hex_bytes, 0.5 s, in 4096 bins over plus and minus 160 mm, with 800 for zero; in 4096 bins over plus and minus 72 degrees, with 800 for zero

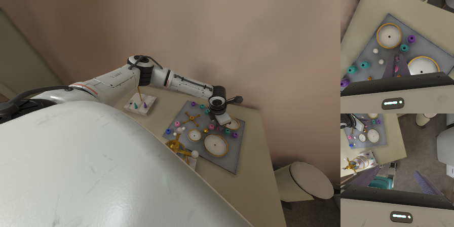R 309 91 -24, 0 100 0, 71 0 -70, 128. L 276 524 363, 36 93 9, 23 0 -97, 15. Base. Head 45 49. Camera 565, 0 75 66, 100 0 0

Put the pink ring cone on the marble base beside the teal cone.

8008008008008008000007C47D265B80B8007E6FFF800800800800800
